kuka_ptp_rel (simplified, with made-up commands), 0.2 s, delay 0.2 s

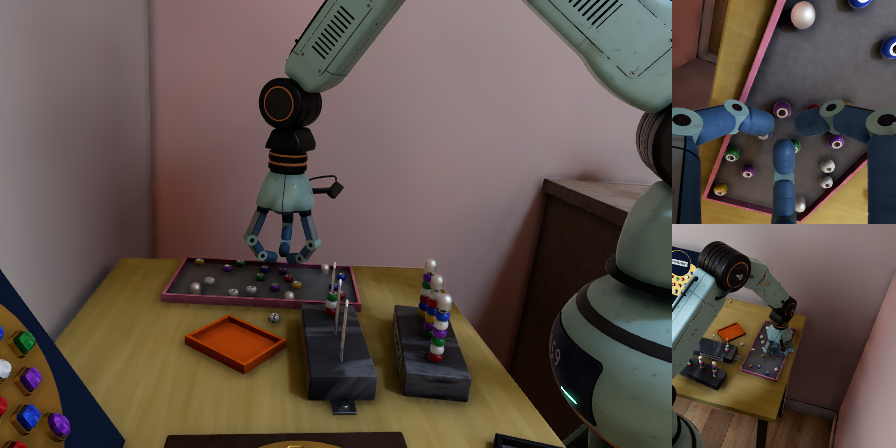R joints 16 36 100 3 36 -113, 473 -145 852, 0 0 -100, -8 100 0, 18, tips 0 -17 132, 15 9 132, -15 9 133. Torso joints 271. Base. Camera 344 601 1150, 6 -95 -29, -99 -9 9

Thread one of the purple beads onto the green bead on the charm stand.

PTP_REL {A1 0.05, A2 0.97, A3 -0.20, A4 0.08, A5 -0.78, A6 -0.14}
